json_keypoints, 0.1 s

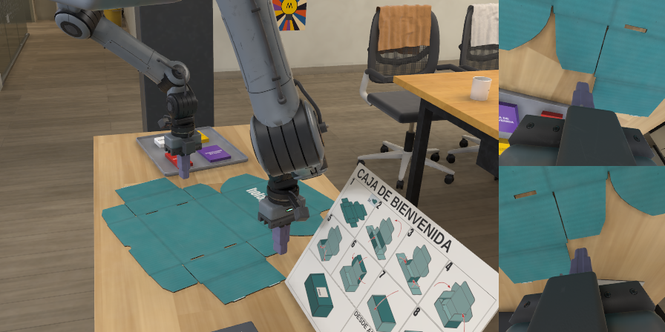R 297 -158 36, 0 0 -100, 99 -15 0, 0. L 362 294 36, 0 0 -100, -99 15 1, 0. Base. Camera -457 -859 706, 62 66 -42, 74 -68 2
{"right": {"points": [297.0, -157.8, 155.6, 287.3, -156.4, 35.5, 307.1, -159.4, 35.6]}, "left": {"points": [362.5, 293.7, 155.7, 352.0, 295.3, 35.7, 371.8, 292.3, 35.6]}, "base": [0.0, 0.0, 0.000]}

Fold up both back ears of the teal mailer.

{"right": {"points": [296.7, -156.9, 150.6, 286.9, -155.4, 30.5, 307.0, -158.4, 30.6]}, "left": {"points": [362.4, 293.7, 150.7, 351.8, 295.3, 30.7, 372.0, 292.3, 30.6]}, "base": [-0.2, 0.0, 0.000]}
